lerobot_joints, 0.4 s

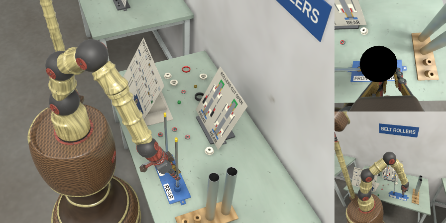R joints 25 13 32 112 67 21 -117, 533 -130 130, 36 20 -91, 49 -87 0, 16. Torso joints 169. Base. Camera 691 -1049 1539, -13 67 -73, 99 16 -3
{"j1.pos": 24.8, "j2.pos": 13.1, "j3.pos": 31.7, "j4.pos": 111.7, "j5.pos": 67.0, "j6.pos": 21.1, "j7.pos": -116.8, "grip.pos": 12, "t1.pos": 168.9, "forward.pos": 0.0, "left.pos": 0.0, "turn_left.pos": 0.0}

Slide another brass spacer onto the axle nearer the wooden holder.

{"j1.pos": 24.7, "j2.pos": 13.3, "j3.pos": 45.6, "j4.pos": 102.2, "j5.pos": 79.9, "j6.pos": 19.6, "j7.pos": -130.3, "grip.pos": 5, "t1.pos": 169.0, "forward.pos": 0.0, "left.pos": 0.0, "turn_left.pos": 0.0}
